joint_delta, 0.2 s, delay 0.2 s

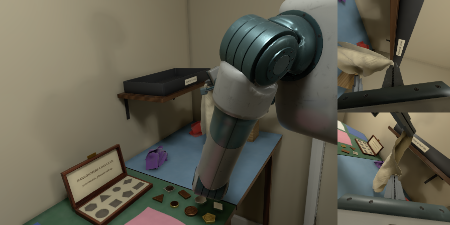R joints 11 40 -15 108 92 -44 -81, 617 -188 223, 53 81 -25, 78 -36 51, 2. L joints 23 -1 -43 128 -19 -70 137, 624 -69 375, 93 -34 -15, 26 31 92, 2. Torso joints 815. Base. Camera -258 605 589, 85 -44 -30, -48 -87 -8

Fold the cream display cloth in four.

R540523483543388502530498 L495538515540551472498503 B500500500
